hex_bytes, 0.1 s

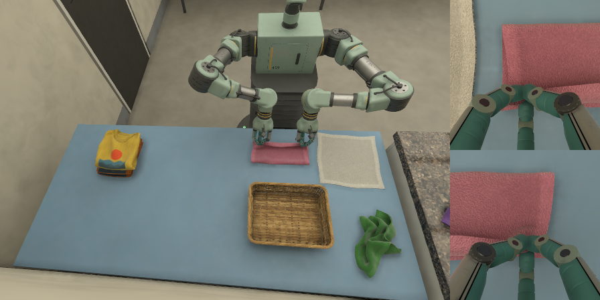R 101 984 596, -8 95 -32, -82 12 56, 0, tips 0 -3 146, 2 6 147, -12 9 143. L 299 983 580, -3 95 -32, -90 -16 -40, 0, tips 0 4 147, 3 -5 147, -13 -6 145. Base. Camera 1835, -6 87 49, 100 7 0

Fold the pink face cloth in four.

88E7AD7B97E57D880AB2B8008008008008008008008008008958547BB81D7D87FFAEE800800800800800800800800800800800800
